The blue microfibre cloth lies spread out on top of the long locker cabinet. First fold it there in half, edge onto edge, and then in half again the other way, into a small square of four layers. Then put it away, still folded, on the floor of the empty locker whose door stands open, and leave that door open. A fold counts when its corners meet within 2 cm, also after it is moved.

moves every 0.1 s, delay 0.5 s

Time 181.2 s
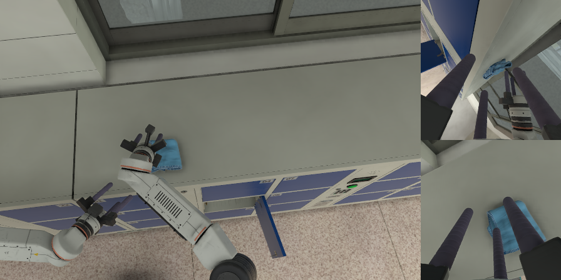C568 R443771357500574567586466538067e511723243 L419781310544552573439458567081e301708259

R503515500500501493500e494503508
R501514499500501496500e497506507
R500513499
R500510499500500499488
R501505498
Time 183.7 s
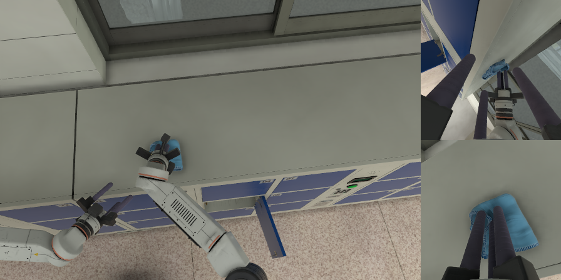C568 R453781354499574567588469536020e519729238 L419781310544552573439458567081e301708259

R505481499500500516500
R504481499500500515500
R503484499501500514500
R501490499501500508500
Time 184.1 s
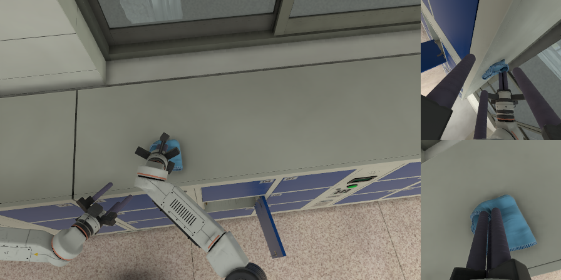C568 R453779354498574567588470536010e520729237 L419781310544552573439458567081e301708259

hold
R498498499500500500500
hold
hold
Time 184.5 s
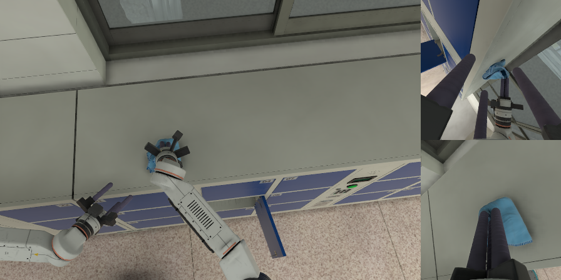C568 R456771353481572567593491536009e526732231 L419781310544552573439458567081e301709259

R505495498501500507500e507512496
R511491497502501514500
R516489496503502517500
R516488496503501518500
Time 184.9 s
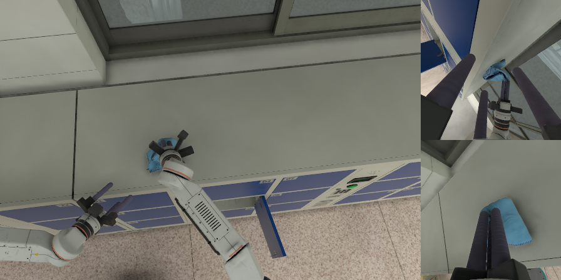C568 R456769353476570567593498536009e527734230 L419781310544552573439458567081e301709259

R514488496503501517500
R512490497503501515500
R507494498502501509500
hold
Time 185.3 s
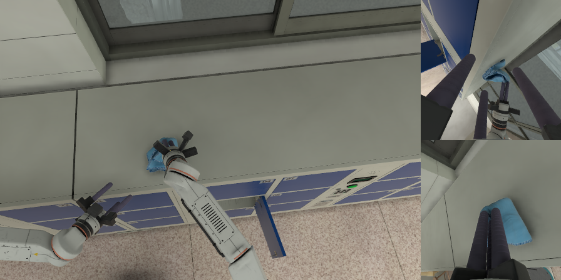C568 R459767353469566568593507535009e530738227 L419781310544552573439458567081e301708259

R498498499
hold
hold
hold
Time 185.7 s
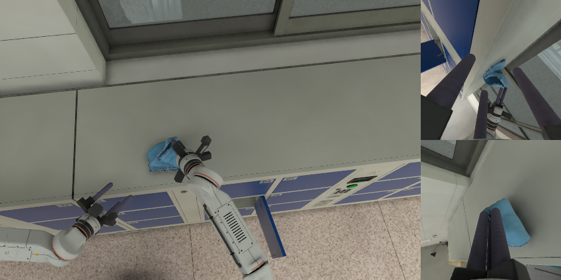C568 R466763352455554572589529534009e536744218 L419781310544552573439458567081e301708259

hold
hold
hold
R506502500494499504500
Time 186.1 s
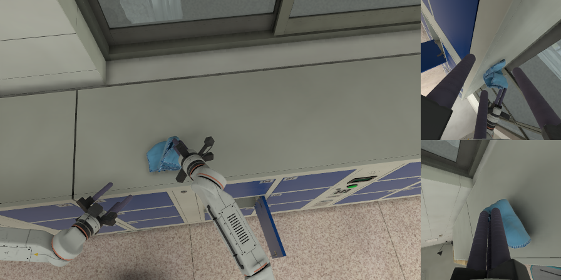C568 R466762352454552572589531534009e537745218 L419781310544552573439458567081e301708259

R514504502489499508500
R517505503487499509500
R517506503486499509500
R517506502485498510500
R516507501485498510500
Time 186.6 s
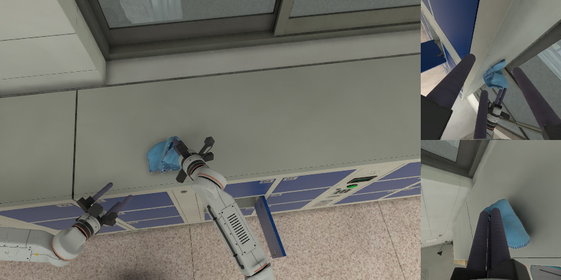C568 R466762352454552572589531534009e537745217 L419781310544552573439458567081e301708259

R515508501486499510500
R515509502486499510500e490505520
R515512502485499509500e488507522
R514513501485499509500
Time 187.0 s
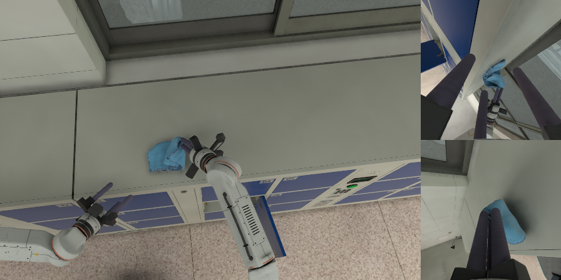C568 R474765353446558561583548527009e535745221 L419781310544552573439458567081e301708259

R513513501486499510500
R512514501486499510500
R511516500487499509500
R509518500488499508500
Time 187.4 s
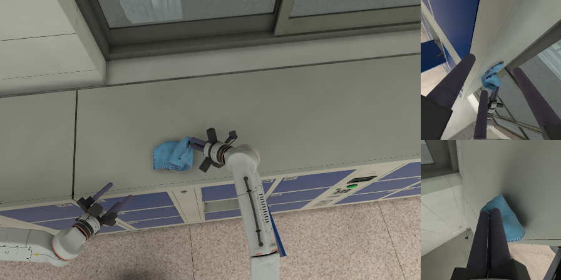C568 R481769354435561546573566516009e532746228 L419781310544552573439458567081e301708259

R507518500490499507500
R505516500491499505500
R502508499495500503500
hold
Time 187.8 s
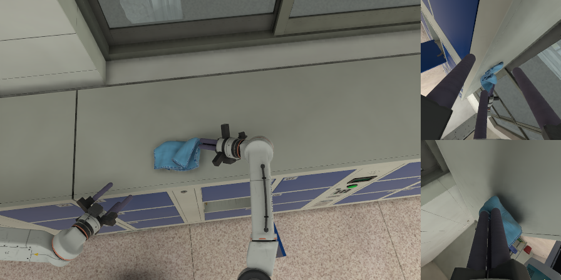C568 R488776355425558531562579501009e526749238 L419781310544552573439458567081e301708259

R498498498
hold
hold
hold
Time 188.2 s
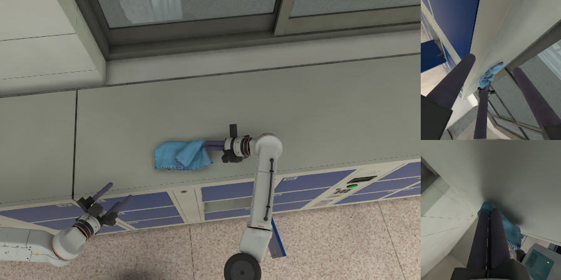C568 R492784356418554520553584489009e518753247 L419781310544552573439458567081e301708259

hold
hold
R498498499
hold
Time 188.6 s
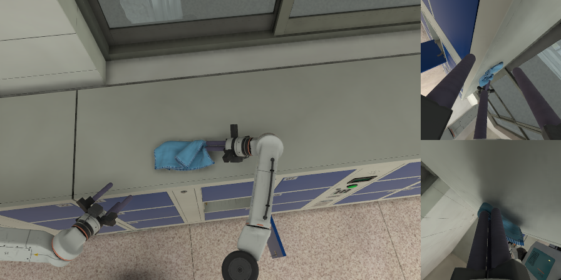C568 R492785356418553520552585488009e518754248 L419780310544552573439458567081e301708259

hold
hold
hold
R495491497503497495500
R490483496505495489500
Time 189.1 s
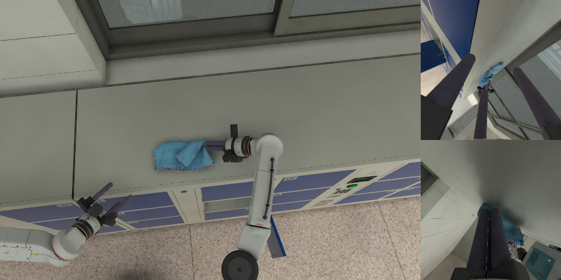C568 R492785356418553520552585488009e518754248 L419781310544552573439458567081e301708259

R487478496507495486500
R486477496508494485500
R487477496508493485500
R486479496508493485500
R484480496507492486500e493486503
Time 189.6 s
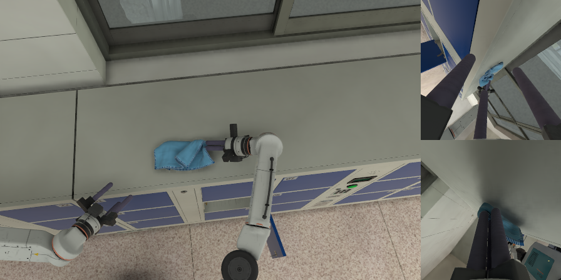C568 R491784356419555520554583490009e518752248 L419781310544552573439458567081e301708259

R483482496507491486500
R481483496507490486500
R480484495506490487500
R480485495506489487500
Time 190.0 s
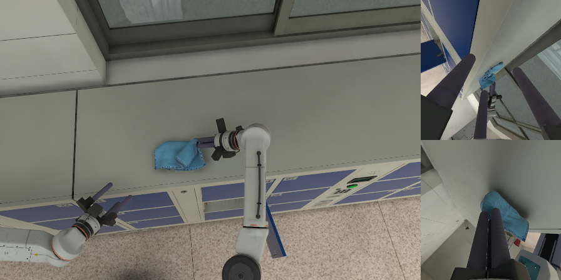C568 R486774355431570520572570505009e518743245 L419780310544552573439458567081e301708259

R480485496507489487500
R482486496506490488500
R485488496505492490500
R491493498503495494500
